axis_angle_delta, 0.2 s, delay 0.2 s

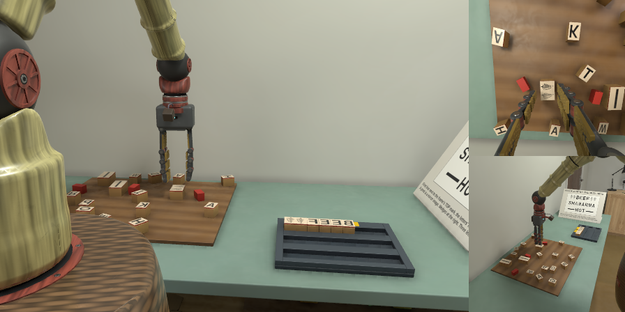R 666 -198 76, -1 0 -100, 17 99 0, 44. Base. Camera -392 -195 386, 96 -14 -25, -14 -99 0

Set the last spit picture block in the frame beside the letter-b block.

position: 0.1 0.2 0.0; rotation: 0.09 -0.83 -0.55 0.6
base: 0.0 0.0 0.0
